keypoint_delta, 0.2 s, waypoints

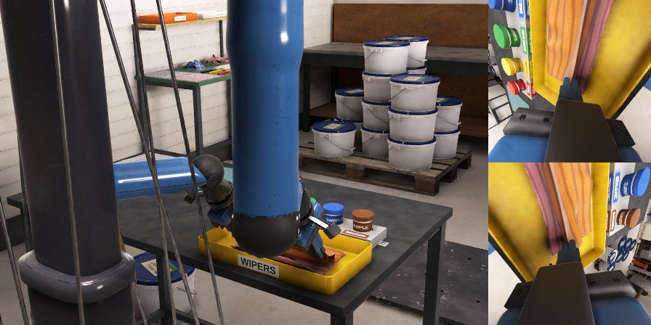R 143 584 1216, 34 83 45, 49 -56 66, 2. L -17 584 1332, 33 83 46, -49 57 -66, 2. Base. Camera 1485, -1 30 96, 100 3 0

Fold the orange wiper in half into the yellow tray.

R492513488505492509500496502 L491512490507494507502498500
